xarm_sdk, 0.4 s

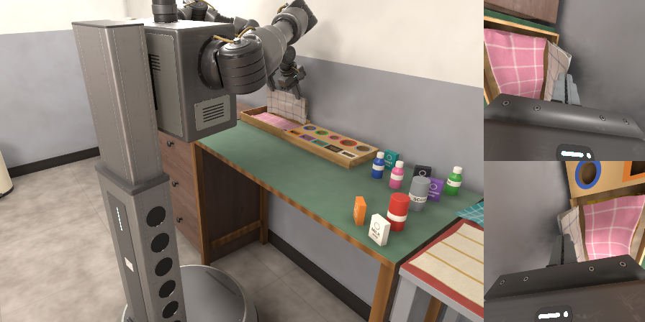R 687 19 144, 46 -7 -88, -87 14 -47, 2. L 714 186 144, 46 -8 -88, 87 -14 47, 2. Base. Camera -494 -824 547, 63 64 -44, 71 -71 -2
right.set_servo_cartesian([686.8, 19.3, 144.1, -152.1, 0.3, -98.9])
right.set_gripper_position(16)
left.set_servo_cartesian([714.3, 185.7, 144.5, 152.1, 0.1, 80.6])
left.set_gripper_position(17)
base.move(0.0, 0.0, 0.0)

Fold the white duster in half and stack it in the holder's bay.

right.set_servo_cartesian([667.7, 22.7, 126.5, -153.4, -0.1, -98.9])
right.set_gripper_position(0)
left.set_servo_cartesian([694.3, 189.0, 127.1, 153.3, 0.5, 80.6])
left.set_gripper_position(28)
